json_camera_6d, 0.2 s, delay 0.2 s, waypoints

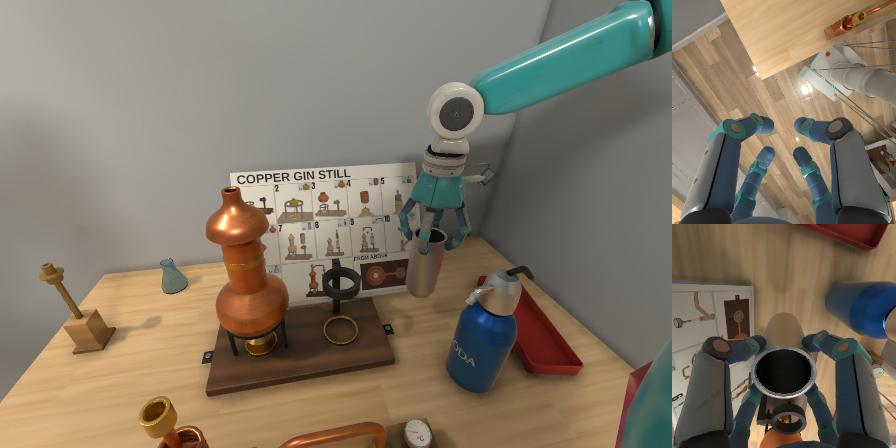R 166 26 497, 1 86 51, -50 44 -74, 51, tips 0 -32 123, 32 0 123, 0 33 123, -33 0 123. L -383 -33 -2, -1 86 50, 86 -25 44, 32, tips 0 23 123, 22 0 123, 0 -23 123, -23 0 123. Base. Head -40 30. Camera 471, 0 -86 -50
{"right": {"position": [0.166, 0.026, 0.497], "rotation": [0.864, 0.244, -0.441, -0.503, 0.443, -0.742], "gripper": 0.051, "thumb": [0.000, -0.032, 0.123], "index": [0.032, 0.000, 0.123], "middle": [0.000, 0.033, 0.123], "ring": [-0.033, 0.000, 0.123]}, "left": {"position": [-0.383, -0.033, -0.002], "rotation": [-0.507, -0.439, 0.742, 0.862, -0.249, 0.442], "gripper": 0.032, "thumb": [0.000, 0.023, 0.123], "index": [0.022, 0.000, 0.123], "middle": [0.000, -0.023, 0.123], "ring": [-0.023, 0.000, 0.123]}, "base": [0.000, 0.000, 0.000], "head": [-0.699, 0.525]}

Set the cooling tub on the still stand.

{"right": {"position": [0.128, -0.040, 0.444], "rotation": [0.824, 0.275, -0.496, -0.567, 0.423, -0.707], "gripper": 0.036, "thumb": [0.000, -0.021, 0.119], "index": [0.016, 0.000, 0.117], "middle": [0.000, 0.015, 0.117], "ring": [-0.016, 0.000, 0.118]}, "left": {"position": [-0.384, -0.032, -0.002], "rotation": [-0.514, -0.436, 0.739, 0.858, -0.254, 0.447], "gripper": 0.032, "thumb": [0.000, 0.023, 0.123], "index": [0.023, 0.000, 0.123], "middle": [0.000, -0.023, 0.123], "ring": [-0.023, 0.000, 0.123]}, "base": [-0.001, 0.000, 0.000], "head": [-0.690, 0.515]}
